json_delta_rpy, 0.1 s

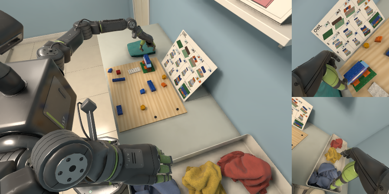R 370 -261 414, 0 0 -100, 100 0 0, 96, tips 15 -12 123, 21 106 124, 4 106 125, -13 107 122, -28 104 102. L 523 567 155, 0 0 -100, -99 10 0, 43, tips 15 -8 119, 15 -88 123, 6 -44 75, -10 -40 66, -22 -39 60. Base. Camera 377 -349 820, 7 59 -80, 99 -16 -3

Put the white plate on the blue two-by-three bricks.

{"left": {"position": {"x": -9.0, "y": -3.3, "z": -2.9}, "rotation": {"roll": 0.0, "pitch": 0.0, "yaw": -4.4}, "grip": 0.34, "thumb": {"thumb_x": 0.1, "thumb_y": -1.2, "thumb_z": 5.0}, "index": {"index_x": 0.0, "index_y": -0.2, "index_z": 5.9}, "middle": {"middle_x": -0.3, "middle_y": -0.4, "middle_z": -1.0}}}
